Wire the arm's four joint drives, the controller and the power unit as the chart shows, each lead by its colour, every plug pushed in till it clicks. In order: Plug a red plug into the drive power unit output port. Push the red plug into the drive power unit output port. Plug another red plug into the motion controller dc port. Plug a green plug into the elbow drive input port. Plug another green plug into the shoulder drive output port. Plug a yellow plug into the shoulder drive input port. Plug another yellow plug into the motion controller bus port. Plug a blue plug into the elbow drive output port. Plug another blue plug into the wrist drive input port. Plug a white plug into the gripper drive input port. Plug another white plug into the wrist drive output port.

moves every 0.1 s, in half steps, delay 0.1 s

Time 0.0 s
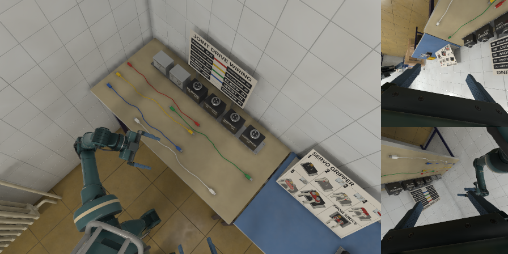C569 R511778237469532589408468479110e531826152 L471764319584552485528481594110e388800338

hold
B500501500
B501505501
B503509501
B504514502
B505519502
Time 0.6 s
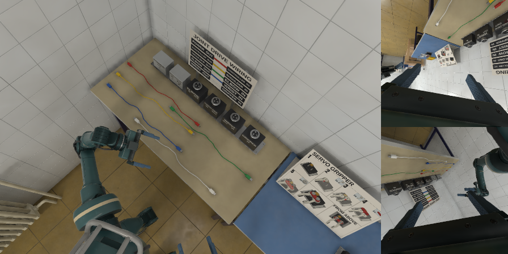C569 R510778239469532589408468479110e531826154 L471764320584552486528481594110e387800340

B506523503
B508527503
B509530504
B509533504
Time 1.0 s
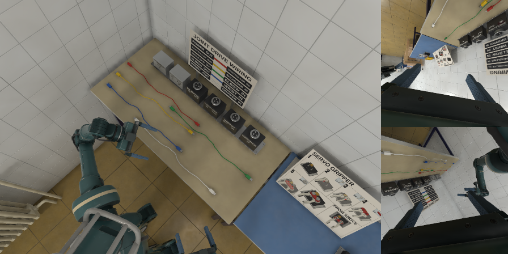C569 R508778249468532589408468478110e529826164 L468764330585552486527481594110e384800349

B509535504
B510537504
B511538505
B511539505
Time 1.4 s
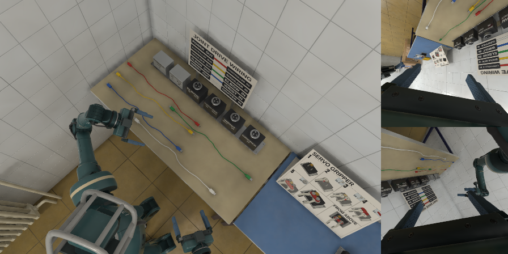C569 R504778264467532589408468477110e526826180 L463764345585552487526481595110e379800363

B511539505
B510539504
B510537504
B510536504
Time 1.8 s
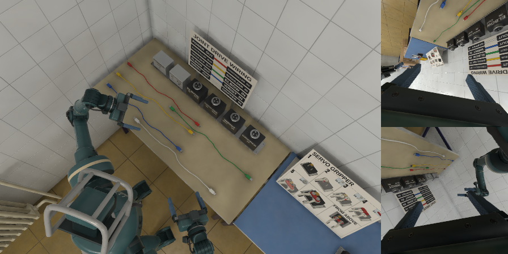C569 R499778282466532588408468476110e523826198 L457764362585552488525481595110e373800379

B509534505
B508531504
B508527503
B507523503
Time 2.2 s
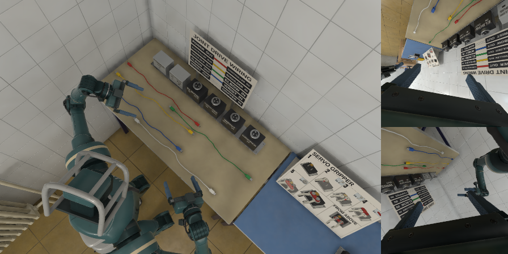C569 R495778298465532588409468475110e519826213 L451764377585552489524481595110e367800392

B506520503
B504516502
B503511501
B501506501
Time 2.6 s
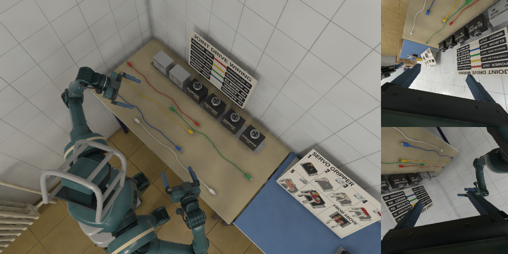C569 R492778307464532587409468474110e518826223 L448764386585552490523481595110e364800401

hold
hold
hold
hold
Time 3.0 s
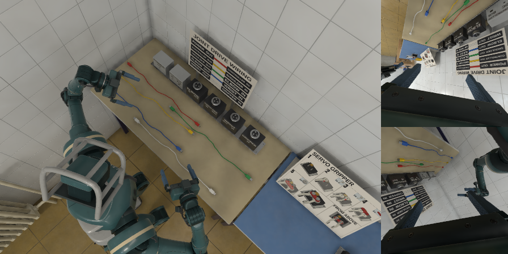C569 R491778308464532587409468474110e517826224 L447764387585552490523481595110e363800402

hold
hold
R489474498513492513460 L516492478483508493460
R475444494529484528460 L535484454466516486460
R470416485542478543460 L546472436447522480460
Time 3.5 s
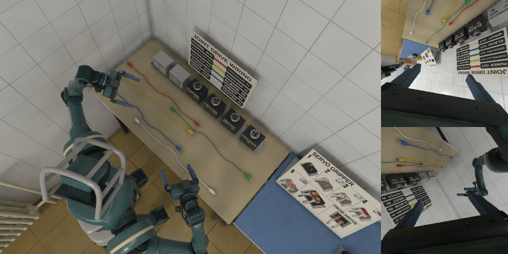C569 R491776308461528588410466471106e517827225 L449764386586550486524484596108e364801402

R472398474550474553460 L548460429434524478460
R486386458554474560460e453554568 L543448433423524479460
R504382442555474564460e448550577 L538440443418522481460
R528386427556472566460 L531436460414520483460
